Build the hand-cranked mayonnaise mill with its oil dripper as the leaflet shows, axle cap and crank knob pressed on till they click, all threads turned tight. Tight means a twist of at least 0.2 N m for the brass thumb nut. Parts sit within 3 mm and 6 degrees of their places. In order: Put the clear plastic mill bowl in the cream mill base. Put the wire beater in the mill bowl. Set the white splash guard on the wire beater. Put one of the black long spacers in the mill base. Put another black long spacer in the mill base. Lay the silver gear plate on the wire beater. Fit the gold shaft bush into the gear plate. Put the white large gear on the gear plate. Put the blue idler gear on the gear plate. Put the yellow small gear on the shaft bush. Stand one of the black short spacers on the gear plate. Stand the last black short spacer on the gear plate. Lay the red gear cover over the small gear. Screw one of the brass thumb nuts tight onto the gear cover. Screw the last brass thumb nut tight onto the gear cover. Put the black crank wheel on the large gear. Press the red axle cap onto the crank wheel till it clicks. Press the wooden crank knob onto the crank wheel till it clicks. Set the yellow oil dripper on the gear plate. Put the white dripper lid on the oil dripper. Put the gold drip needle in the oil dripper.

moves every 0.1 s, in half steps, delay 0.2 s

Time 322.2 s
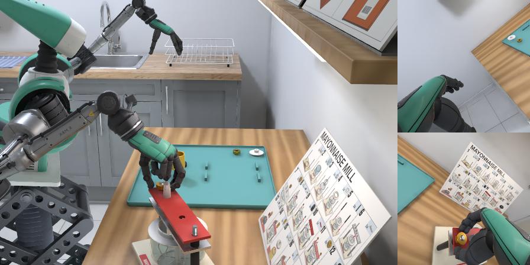C521 R474620485500600500599500485036t515522624i523572626m507573626r490540560l479540555e378613473 L464588723500600500400500506096t515512623i521394624m504394625r487393622l472396602e378595720

Rr500500502
Rl500500501
Rm500499499
R500498500500494500500t500502500i500499500m500497499r500500501l501499502
R500500500500462500500t501504499m500498499l501499501
R500500497497428500500t501512498i500495500m500495499r500500498l501500499e511514501
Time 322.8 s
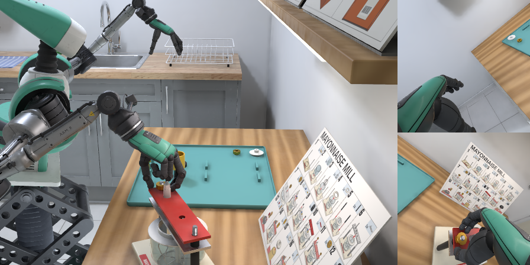C521 R474620485500600500599500485036t515521624i523572625m506573625r490540565l478540558e378613473 L464588723500600500400500506096t515512623i521394624m504394625r487393622l472396602e378595720

R500500497499408499500t500501500i500501500m500501500r499500500l500499500
R500498497500404500500t501509498i500496499m500496499r500500499l500500499
R500500500500404500500t499496501i500501500m500501501r500500501l500500501e550490490
R500500500500410500500
R500498500500440500500t499494501
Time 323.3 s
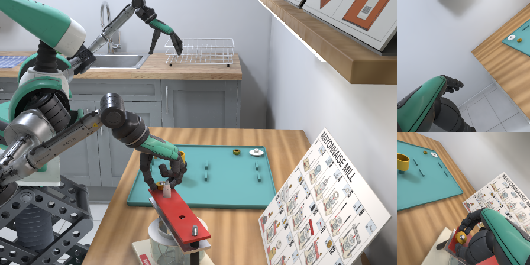C521 R474620484500600500586500550024t516529623i523569624m506568624r490540565l479539559e382614472 L464588723500600500400500506096t515512623i521394624m504394625r487393622l472396602e378595720

R500500500
hold
hold
hold
hold
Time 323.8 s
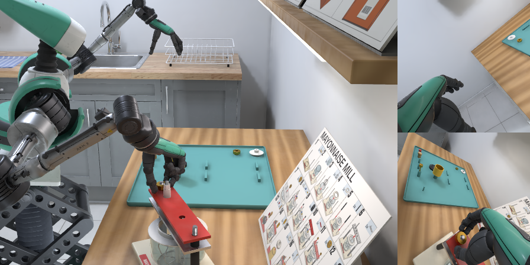C521 R474620485500600500564500577032t515523624i523570625m506570625r490540566l479539559e390612471 L464588723500600500400500506096t515512623i521394624m504394625r487393622l472396602e377595720

Rt500501500
R500502500
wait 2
R500502500500502500500t501505500i500497500m500496500
R500502500500504500500
R500502500500506500500i500496500m500495500
R501502499501506499500t500504500i500497500m500495500
R501502499501506499500t500504500i500497500
R500502500500506500500t500504500i500496500m501500500
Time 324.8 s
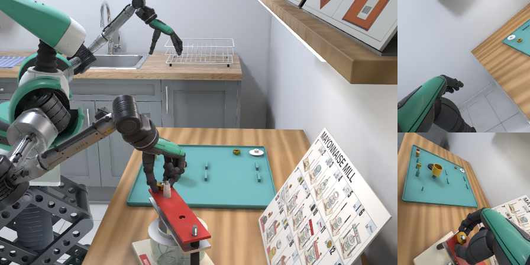C521 R474620485500600500565501576026t515526624i523567625m506566625r490540566l479539559e389612471 L464588723500600500400500506096t515512623i521394624m504394625r487393622l472396602e377595720

R499502499500506500500t500499500m500501500
R499502499500508500500t501507499i500499500m500496499
R500502500500516500500t502520494i499493498m499489496r500500498l500500498
R500502500500522500500t504532488i498486495m499483493r500500497e490512504
R501502499500528500500t505534485i498485494m499482492l501500497
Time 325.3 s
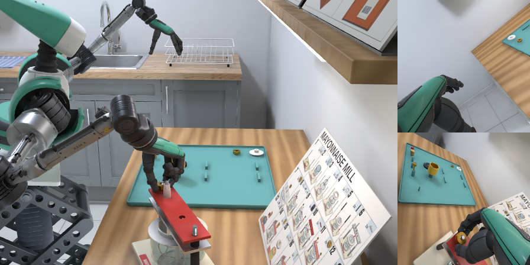C521 R474620485500600500569500572022t514528625i524564625m506565626r490540566l479539559e388612471 L464588723500600500400500506096t515512623i521394624m504394625r487393622l472396602e377595720

R501502499501528499500t505534485i498484494m499481491r500500497
R501500499501528499500r500500497l501501498
R500500500500526500500m500483492l501500498
R503500500500518500500t507532486i496484494m501484492r500500497l500500498
hold
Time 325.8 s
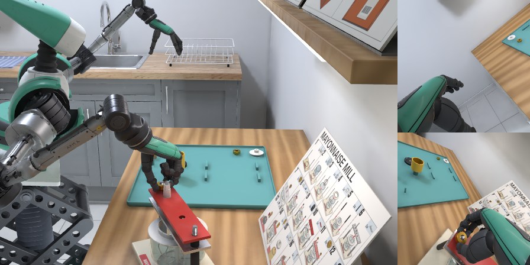C521 R474620485500600500584500554015t513532624i525562625m504561625r490540562l479540556e384614472 L464588723500600500400500506096t515512623i521394624m504394625r487393622l472396602e378595720

R501500499t509533485r500501497l500500498
hold
R501500499500504500500t510533485r500501498l500501498
R501500499500512500500
R501500499500522500500
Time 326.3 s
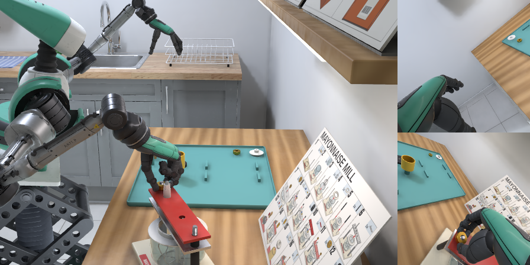C521 R474620485500600500588500548015t512531624i525562625m505561625r490541558l479540553e383614472 L464588723500600500400500506096t515512623i521394624m504394625r487393622l472396602e378595720

R501500499499530499500t511533485r499501499l500501499
R501500499499532499500
R501500499500532500500e491502502
R503500497500528500500t514533485i495484494r500502499
R503500497500520500500
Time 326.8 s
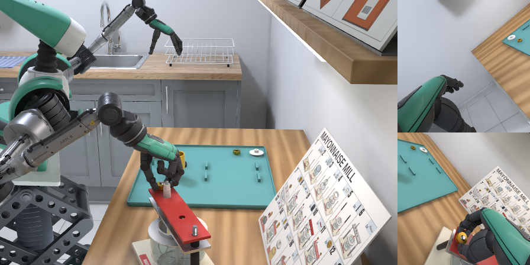C521 R474620485500600500596500529015t510532623i525561624m505562625r490542556l478541551e380614472 L464588723500600500400500506096t515512623i521394624m504394625r487393622l472396602e378595720

hold
Rt516534485i496483493
hold
R501500499500504500500
R500500503500512500500
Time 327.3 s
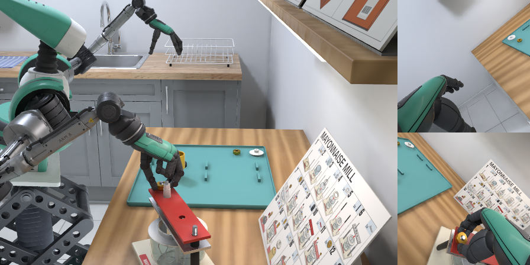C521 R474620484500600500598500518016t511531624i523563625m505561625r490543556l478542551e379614473 L464588723500600500400500506096t515512623i521394624m504394625r487393622l472396602e378595720

R500500503500524500500m500487493
R500502503500530500500
R500502503500532500500
R500500503500532500500e497498500
R500500503500530500500t516534484
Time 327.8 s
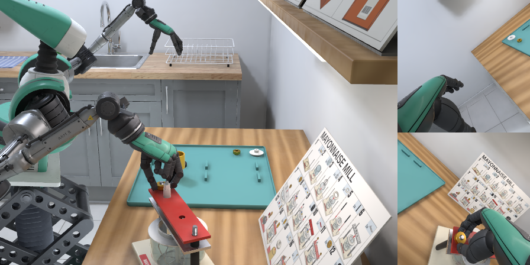C521 R474620484500600499600500502015t511531624i523563625m506560624r490543556l478542551e378613473 L464588723500600500400500506096t515512623i521394624m504394625r487393622l472396602e378595720

R501500504503520500500
Rt517534484i497481492m500489495
R501500507500504500500
hold
hold
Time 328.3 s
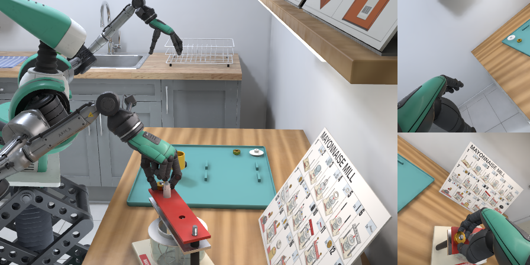C521 R474620484500600500599500486014t511532623i523563625m506558623r490543556l478542551e378613473 L464588722500600500400500506096t515512623i521394624m504394625r487393622l472396602e378595720

R501500507500500500500t513526490i498484494m499492497
Rt505509498i499495499m500497499
Rt500499500i500501500m500501500
Ri499502500
Rt501499500i500502500m500502500
Rt502498500i500502500m500502500
Rt503493500i500505500m501507500r500499501l500499501
